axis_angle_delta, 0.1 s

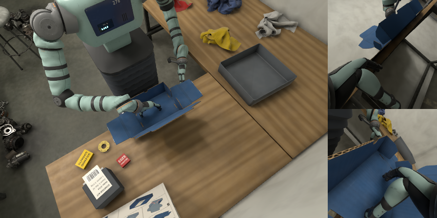R 371 -41 853, 9 2 -100, 11 99 3, 81, tips 13 -9 102, 18 90 104, 3 90 105. L 273 225 779, 51 -29 -81, -71 39 -59, 81, tips 12 10 103, 18 -88 105, 3 -90 105. Base. Camera 791 -159 1710, -41 19 -89, 53 84 -6

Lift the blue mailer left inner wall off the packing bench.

right position: 0.0 -0.2 -1.1; rotation: -0.94 0.33 -0.07 1.0; gripper: 7.1; thumb: 0.1 0.3 0.1; index: 0.0 0.0 0.0; middle: 0.0 -0.8 0.2
left position: 0.3 0.7 2.3; rotation: -0.12 0.47 -0.87 3.2; gripper: 8.1; thumb: 0.0 0.0 0.0; index: 0.0 -0.2 -0.1; middle: -0.1 0.0 0.0
base: 0.0 0.0 0.0
